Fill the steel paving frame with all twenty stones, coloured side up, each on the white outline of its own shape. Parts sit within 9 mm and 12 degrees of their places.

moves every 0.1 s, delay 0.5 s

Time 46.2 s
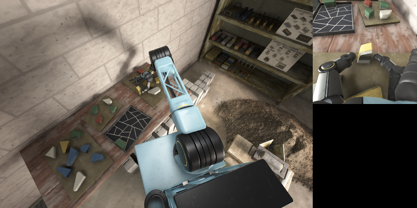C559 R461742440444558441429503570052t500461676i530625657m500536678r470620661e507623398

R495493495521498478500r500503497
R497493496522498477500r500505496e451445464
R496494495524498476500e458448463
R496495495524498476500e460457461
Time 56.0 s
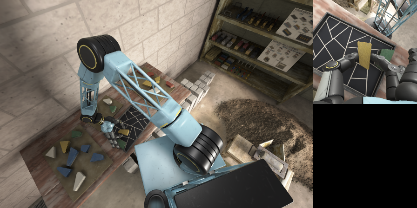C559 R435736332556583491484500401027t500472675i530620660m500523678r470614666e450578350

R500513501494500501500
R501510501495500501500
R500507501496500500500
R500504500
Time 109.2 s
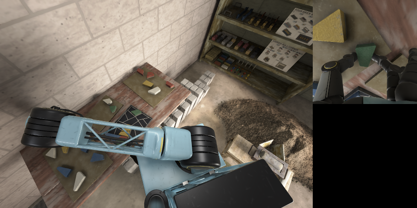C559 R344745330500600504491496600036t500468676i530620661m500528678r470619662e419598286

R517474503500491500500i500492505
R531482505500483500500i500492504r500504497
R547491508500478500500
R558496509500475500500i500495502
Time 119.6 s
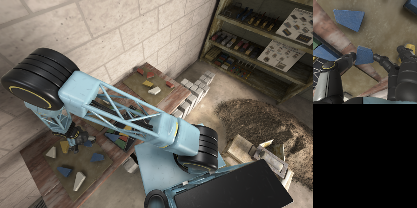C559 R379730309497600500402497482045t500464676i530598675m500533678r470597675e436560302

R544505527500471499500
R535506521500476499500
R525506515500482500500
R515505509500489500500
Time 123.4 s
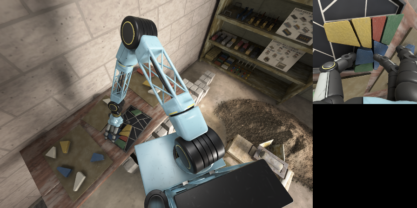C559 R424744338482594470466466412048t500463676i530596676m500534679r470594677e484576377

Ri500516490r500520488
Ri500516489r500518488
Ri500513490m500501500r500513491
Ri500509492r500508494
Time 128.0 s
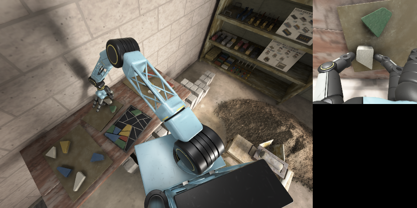C559 R391744407497600497435496424053t500460676i530625657m500537678r470621660e465593372

Rt500514496i500493506m500477493r500496503
Rt500515495i500491508m500476492r500493505
Rt500517495i500492506m500475492r500495504
Ri500492506r500497502
R500495500t500516496i500494504r500499501
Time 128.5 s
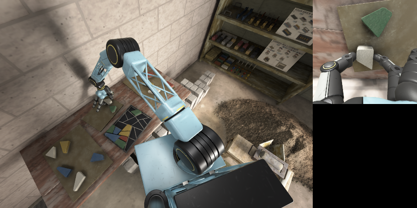C559 R391744407497600498435496424045t500464676i530625657m500533678r470621660e465593372

R500488500i500498501
R501478500r500497502
R501471500500502500500i500503498r500498501
R505471498500509500500
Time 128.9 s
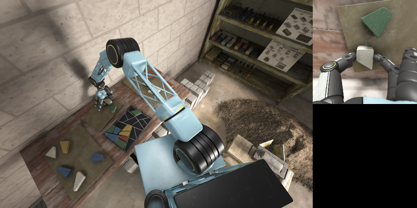C559 R391744407497600498435496424043t500465676i530613667m500531678r470610669e465593372

R509478497500518500500i500504497r500499501
R515488495500526500500r500496502
R520495493500532500500r500497502
R523498492499535499500
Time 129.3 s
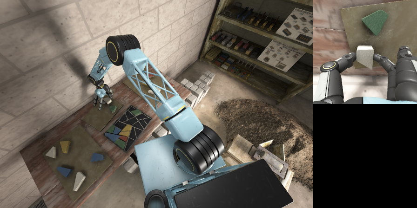C559 R391738407497600498435496424043t500465676i530604673m500531678r470608670e466589371

R523498492499536499500r500498501
R523499492500536499500r500499500
R523499492500535500500
R523499491500535500500r500498501
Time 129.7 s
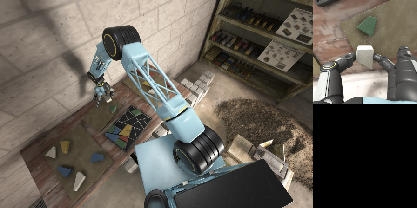C559 R396730406496600499415496447043t500465676i530602674m500531678r470604672e467579368

R524499493500536499500r500496502
R523499492500536499500
R523499492500535500500
R524499492500535500500r500498501
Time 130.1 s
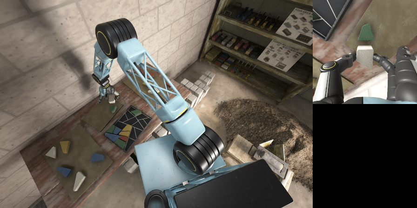C559 R406730402496600500400496499043t500465676i530602674m500531678r470603673e466571362

R524499492500535499500
R523499491500535499500
R522499491500535500500
R523498493500536500500
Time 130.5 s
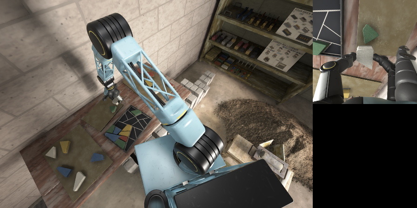C559 R416730399497600502414496551043t500465676i530602674m500531678r470599675e463565355

R524498493500536500500
R524500492500535499500
R523501491500535499500
R522503492500535500500
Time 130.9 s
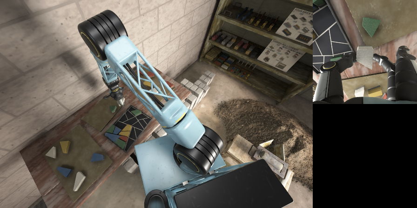C559 R426730395498600503452496588043t500465676i530602674m500531678r470598675e461561349

R521505493500534500500
R519507494500530500500
R513508495500523500500
R509507497500515499500
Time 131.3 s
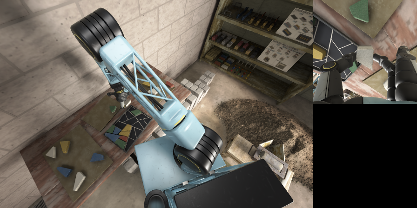C559 R436730392500600504504496600043t500465676i530602674m500531678r470598675e458558344

R504505499500508499500
R501502499
hold
R501499500500500500500
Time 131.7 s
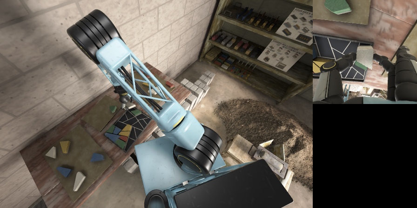C559 R444733389501600503551497586043t500465676i530602674m500531678r470598675e457559342

R500499500
hold
hold
hold
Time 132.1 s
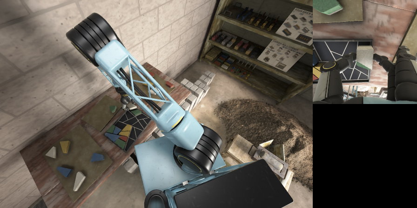C559 R446735389502600503560496580043t500465676i530602674m500531678r470598675e455561342

R500501500501501500500
R499502500
R499505499
R500508499
R500511500501500500500
R500512500502500499500
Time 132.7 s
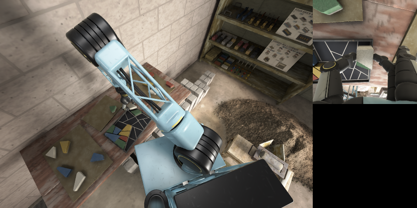C559 R446735389502600503560496580043t500465676i530602674m500531678r470598675e455561342

R500512499502500498500
R500512499503500498500
R500510500
R500507500502500499500
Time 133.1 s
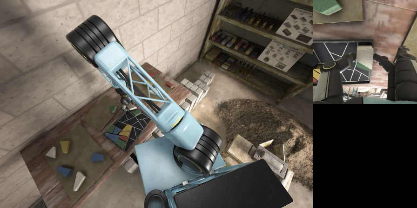C559 R445738388503600503561496579043t500465676i530602674m500531678r470598675e454563342

R500504500
R500502499501500499500
hold
hold
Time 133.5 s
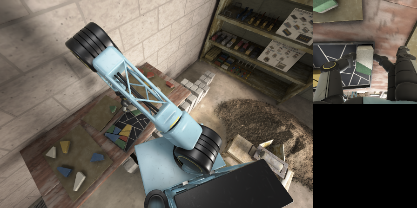C559 R445743389505600507561492579043t500465676i530602674m500531678r470598675e450568342

hold
hold
Rt500508498i500503498m500487497
Rt500501500i500501500m500499500
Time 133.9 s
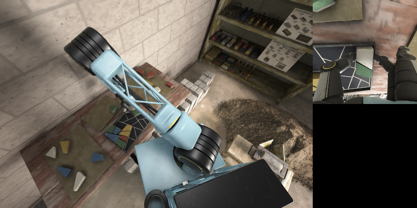C559 R445746388506599508560490579043t500465676i530602674m500531678r470598675e448570341

Rt500499500m500501500
R500500500i500501499
R500500500t500499500
Rt500499500m500500499r500502499
Rt500495500i500505497m500504500r500505497
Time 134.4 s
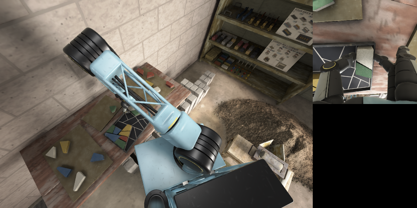C559 R445746388506599509560489579043t500465676i530601674m500532678r470598675e447570340

Rm500504500
Rt500497500i500505497m500503500r500504498
Rt500499500i500511493r500512492
Ri500513490r500516489
Ri500511491r500516489
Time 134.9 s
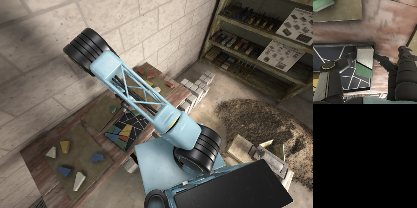C559 R445746388506599509560489579047t500463676i530601674m500534678r470598675e447570340

Ri500510492r500511492
Ri500507494r500506495
Ri500504496r500503497
R500494500t500496500i500501499m500503500
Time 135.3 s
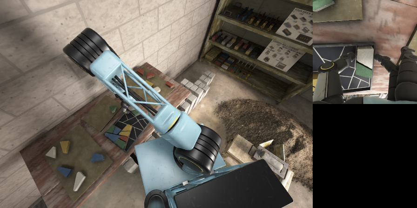C559 R445746388506599509560489579055t500460676i530609670m500538678r470606671e447570340

R500485500t500493500i500505496m500507500r500504496
R502474504t500490500i500505496m500510500
R507466511499499500500t500492500
R513467525499498501500m500505500
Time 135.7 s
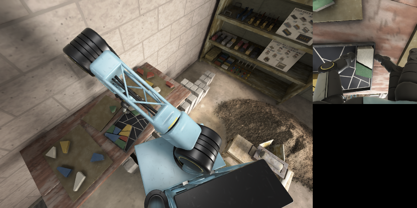C559 R445746388506599509560489579055t500460676i530624658m500538678r470623659e447570340

R520476540498497501500t500497500
R526486551498496501500e523499529
R528494555498496501500e524506534
R529499556498496501500i500502498e527511538
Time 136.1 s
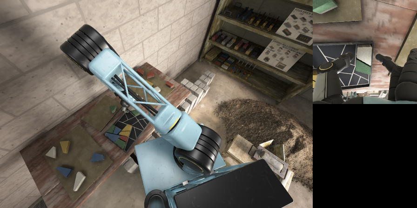C559 R445740389506599509560489579066t500454676i530624658m500544678r470621660e448566338

R529501557499496501500e528514539
R529501557499496501500
R529501557499496501500
R529503556499497501500
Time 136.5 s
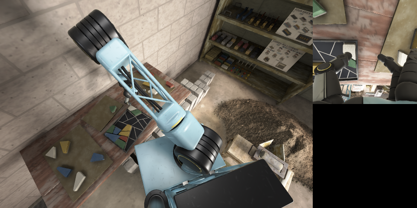C559 R452730402505600507558491581076t500450676i530623658m500548678r470622660e457559344

R527506553499497501500
R523508545499497501500
R518509535500497501500
R512508523500498501500
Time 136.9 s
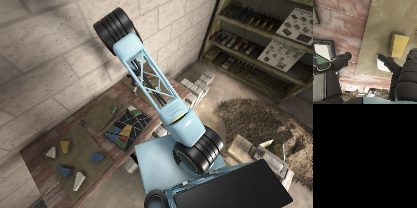C559 R465729429503600504552495585076t500449676i530623659m500549678r470622660e469565361

R506506512
R502503505
hold
hold
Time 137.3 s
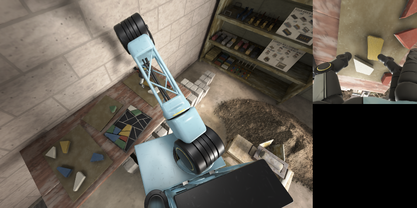C559 R477731452502600502547498588076t500449676i530623659m500549678r470622660e480575374

hold
hold
hold
R500500500
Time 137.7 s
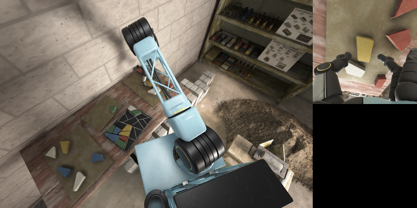C559 R480734459501600501546499589076t500449676i530623659m500549678r470622660e483580379

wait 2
R499500499
hold
R500500500
hold
R500501500t500502500i500502498m500498500r500503497
R499506500t500505500m500495500
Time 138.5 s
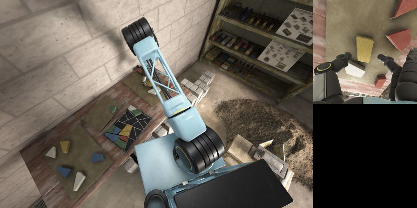C559 R480734459501600502546498589076t500449676i530623659m500549678r470622660e483580379

R499512499
R500517500t500505500m500495500
R500518500t500505500m500495500
R500516499t500505500m500495500
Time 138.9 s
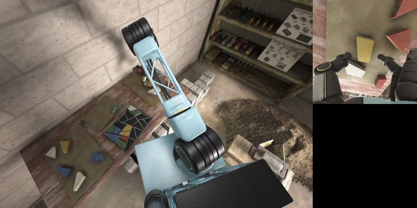C559 R480734459501600502546498589076t500449676i530623659m500549678r470622660e483580379

R500511500t500505500m500495500
R501506500t500505500m500495500
Rt500505500m500495500
R500500500t500505500m500494500
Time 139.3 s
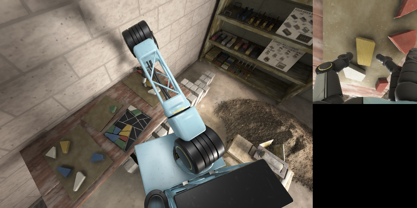C559 R480739459501600502546498589066t500454676i530622659m500543678r470621661e483584380

Rt500505500m500499500
Rt500505500
Rt500503499i500502498m500493498
Rt500508498i500499500m500483496r500501499
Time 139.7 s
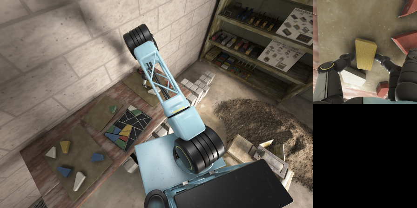C559 R480744458501600502546498589056t500459676i530622659m500538678r470621661e483588382

Rt500513496i500496504m500475493r500497503
Rt500515496i500493505m500474492r500493505
Rt500516496i500493505r500492506
R500499500i500492506r500492506
R500492500i500492505r500492505
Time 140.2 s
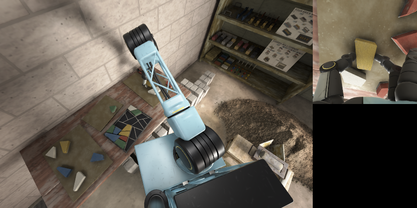C559 R479744458501600502546498589049t500463676i530621660m500536678r470621661e483588382

R500484500r500495504
R500475499500499500500
R498469496500495500500i500494503r500496502
R493473487500486500500i500492504r500498501
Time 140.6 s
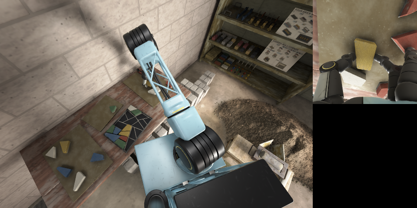C559 R480744458501600502546498589047t500464676i530614666m500534678r470613667e483588382

R488483476500477500500r500498501e500475488
R483492466500469500500i500494503r500497502
R479496459499465500500
R478498455499464500500
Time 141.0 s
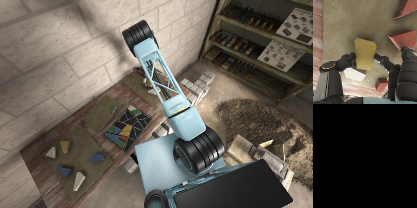C559 R480736458501600502545498590047t500464676i530606671m500534678r470607671e483583380

R477499455499463500500i500498501r500500499
R477499455499463500500
R477499455499463500500r500499500
R477498455499464500500r500495502
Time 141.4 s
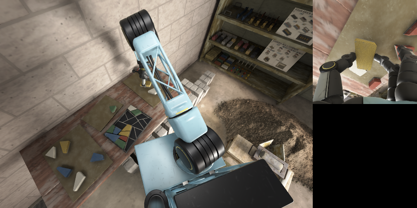C559 R474730447500600503508497600047t500464676i530597675m500534678r470603673e484572375

R478499455499464500500
R478499455500463500500r500495502
R478499455500463500500
R477498455499464500500
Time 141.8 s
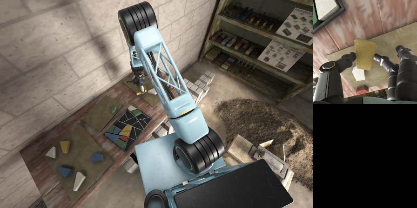C559 R465730430499600502460497592047t500464676i530595676m500534678r470601674e485563371

R477498455499464500500
R478499455499464500500
R477499455499464500500
R477499455499463500500
